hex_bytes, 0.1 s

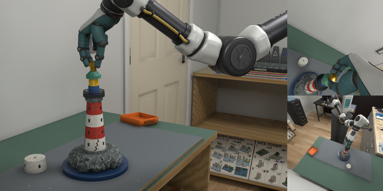R -127 122 912, 0 100 0, -74 0 68, 17, tips 16 30 124, 24 62 125, 6 62 125, -10 40 63, -21 39 56. Base. Camera 1268, 0 22 97, 100 -1 0

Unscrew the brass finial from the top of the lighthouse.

800800800807801540F9D8008008008008008008008008008017FE7F0800800800800800800
